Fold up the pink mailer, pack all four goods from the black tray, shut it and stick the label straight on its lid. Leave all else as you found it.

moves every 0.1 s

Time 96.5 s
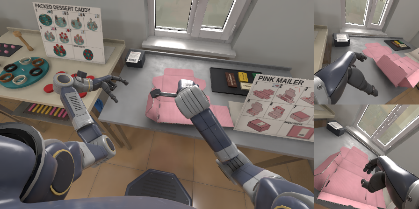C557 R525617334502598518518482597018t516534622i523566624m506567623r490540565l478539558e567625268 L455631353574564479473500404096t515512623i524394624m506394625r490459566l479461559e447629280 E510557

Rt501506499i500495500m500496500r500500498l501500499
R500500500t499489503i501504501m500503502r500500502l500500501
R500499499500500500500l500500501
Ri500504501m500503501
hold
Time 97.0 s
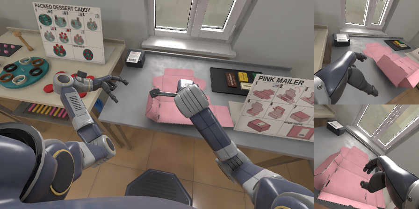C557 R525617334503598517518483597031t515524625i524570626m506570625r490540566l479539560e567625268 L455631353574564479473500404096t515512623i524394624m506394625r490459566l479461559e447629280 E510557

R501500499
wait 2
B500500498
B501501487
B502502470
B503503455
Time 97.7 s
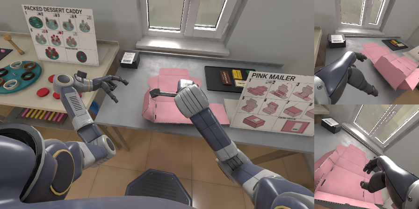C557 R525617334503598517518483597031t515524625i524570626m506570625r490540566l479539560e566625269 L455631353574564479473500404096t515512623i524394624m506394625r490459566l479461559e447629279 E510557

B503504448
B503504449
B503503460
B502502477
hold
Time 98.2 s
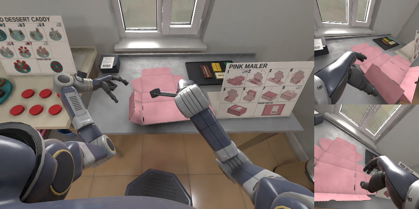C557 R525617334503599517518483597031t515524625i524570626m506570625r490540566l479539560e567625268 L455631353573565479473500404096t515512623i524394624m506394625r490459566l479461559e447629279 E510557

hold
hold
hold
hold
hold
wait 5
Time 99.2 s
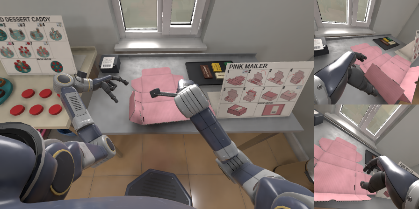C557 R525617334503598517518483597031t515524625i524570626m506570625r490540566l479539560e567625268 L455631353574564479473500404096t515512623i524394624m506394625r490459566l479461559e447629280 E510557

R492511486503494500500 L489507506501499502500
R484523473505489500500 L477516513501498505500
R481526469506487499500 L475520515501498506500
R480526470506487499500t500501500i500499500m500499500 L480523515502499505500
R481524473505488500500 L492527511500500504500
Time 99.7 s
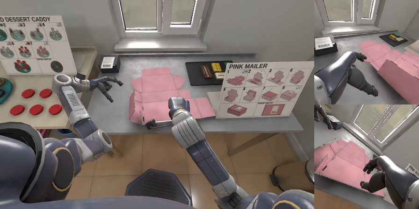C557 R516630321499597526498474597030t515524625i524569626m506569625r490540566l479539560e563633241 L445642361569570482475499403096t515512623i524394624m506394625r490459566l479461559e444626284 E510557

R484523476505489500500e466498417 L502529507498502502500
R488528485504492500500e472491433 L507531506498503501500
R492535498502495500500t500502500i500498500m500499500 L509533507498504501500
R496532507t501504499r500500499 L508526505
R499522507t501509498i500496499m500496499r500500498l500500498 L504511502
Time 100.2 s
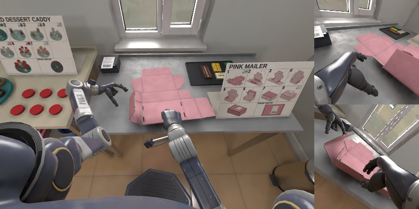C557 R511646318496595530487470594025t515527624i524567626m506568625r490540566l479539560e552631213 L448658364567570475470495405096t515512623i524394624m506394625r490459566l479461559e443625287 E510557

R500515505t500501500i500499500m500499500r500501500l500499500 L501501499500500501500
R500512504r500500501l500500501
R500508503t499496501r500500501l500500501
Rt500498500
R501500500
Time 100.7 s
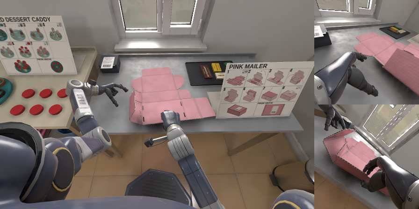C557 R510650320496595530487470594025t515527624i524567626m506567625r490540566l478539560e551631213 L448658364566571475470495405096t515512623i524394624m506394625r490459566l479461559e443625287 E510557

R501500499t500501500i500499500m500499500
Rt500505500i500494500m500495500
hold
Rt500505500i500494500m500495500
Rt500504500i500494500m500495500
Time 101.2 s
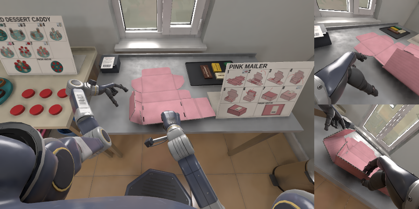C557 R511650320496595530487470594013t515533624i524560626m506561625r490540566l478539560e551631213 L448658364566571475470495405096t515512623i524394624m506394625r490459566l479461559e443625287 E510557

Rt500504500i500494500m500495500
Rt500504500i500494500m500495500
Rt500504500i500494500m500495500
Rt500504500m500495500
Rt500505500i500496499m500495500
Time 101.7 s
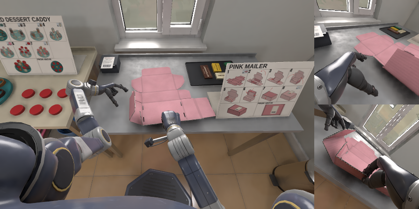C557 R511650320496595530487470594001t515537625i524553626m506553626r490540566l478539560e551631213 L448658364566571475470495405096t515512623i524394624m506394625r490459566l479461559e443625287 E510557

Rt501509497i498493497m500497498r500500499
Rt502523489i496487494m499491494r500500497l501500497
Rt505535481i494481491m499486490
Rt505536480i495480490m499485491r500500497
Ri494480490r500500497l501500497
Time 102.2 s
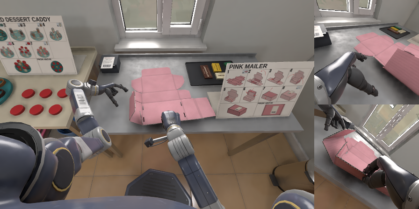C557 R511650320496595530488470594000t515539624i524551626m504552624r490540563l479539557e551631213 L448658364566571475470495405096t515512623i524394624m506394625r490459566l479461559e443625287 E510557

Rr500500497
Rr500500497
Rr500500497l500500498
hold
R496495500499501500500
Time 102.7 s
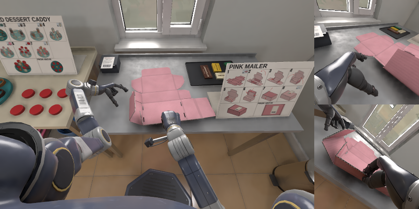C557 R510650320496595530488470595000t515539624i525551626m505551624r491540559l479539553e551631213 L448658364566571475470495405096t515512623i524394624m506394625r490459566l479461559e443625287 E510557

R488488503496504500500i493480490r500501498l500501498
R486483505495506500500
R489482505494505499500
R491481504494504499500r499501499l500501499
R492479504495504500500
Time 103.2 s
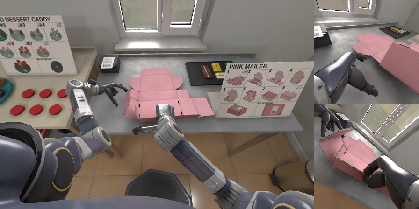C557 R504641323499598521497479598000t515539624i524551625m505552624r490541557l478541551e563633243 L448658364566571475470495405096t515512623i524394624m506394625r490459566l479461559e443625286 E510557

R494477504496503500500
R497476505497501500500r500502499l500501500
R499477505497500500500
R500478506e499488531
R501478506498500500500
